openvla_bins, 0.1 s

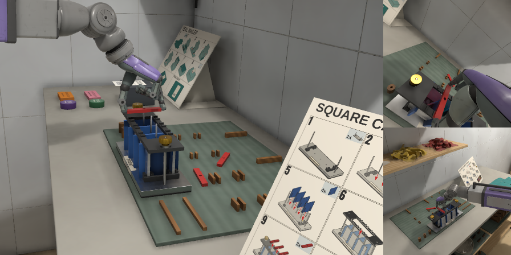R -115 -50 1021, -6 95 32, 94 -5 33, 48, tips 15 1 122, 15 96 121, 7 32 73, -8 29 66, -17 31 59. Base. Camera 1229, 4 -95 -32

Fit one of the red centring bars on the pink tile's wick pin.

128 129 128 128 128 128 90 128 128 128 128 128 128 128 128 128 128 128 128 128 128 128 128 128 128
